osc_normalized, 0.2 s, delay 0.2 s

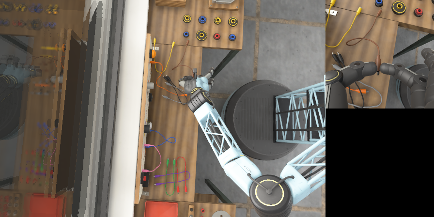R 635 -165 106, 1 -57 -82, -99 -11 6, 4, tips 0 -17 158, 30 94 177, 0 10 161, -30 94 176. Base. Camera 793 118 1467, 0 -9 -100, -100 -3 1

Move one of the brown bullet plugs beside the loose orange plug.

[-0.015, 0.047, -0.212, -0.005, 0.007, -0.007, 1.00, 0.000, 0.019, -0.013, 0.000, 0.010, -0.002, 0.000, -0.031, -0.025, 0.000, 0.007, -0.002, 0.000, 0.000, 0.000]
